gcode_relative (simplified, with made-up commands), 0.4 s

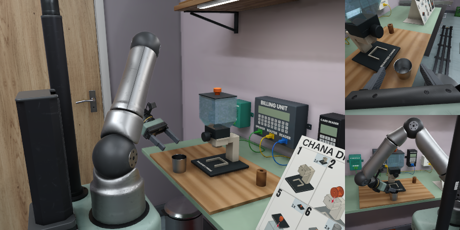R 320 293 119, 41 -74 -54, -88 -48 -1, 83. Camera -105 -712 505, 39 89 -24, 91 -41 -3

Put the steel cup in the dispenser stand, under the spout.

G91 G1 X-4.0 Y3.7 Z-13.9 A-2.1 B-0.8 C1.2 S82.8
